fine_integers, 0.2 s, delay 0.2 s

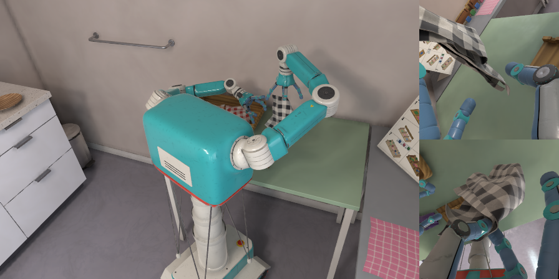R 465 -94 307, -1 0 -100, -76 -65 1, 0, tips 0 -4 122, 76 0 122, 0 6 121, -75 0 122. L 452 32 185, -7 -94 -34, -100 7 0, 53, tips 0 33 123, 97 0 108, 0 -33 123, -97 0 108. Base. Camera -613 -785 1095, 51 59 -62, 70 -71 -9
46505,-9402,30682,28512,-13133,-139,0,0,-441,12230,7558,0,12183,0,621,12052,-7527,0,12225,45190,3203,18467,13966,-15002,9767,5306,0,3332,12327,9660,0,10824,0,-3314,12304,-9657,0,10823,0,0,0

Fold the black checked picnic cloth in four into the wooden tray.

46507,-9409,30683,28512,-13129,-141,0,0,1216,11059,7502,0,12144,0,-1365,10658,-7518,0,12231,45194,3199,18479,13965,-15007,9773,5353,0,3341,12325,9660,0,10840,0,-3357,12297,-9688,0,10839,0,0,0
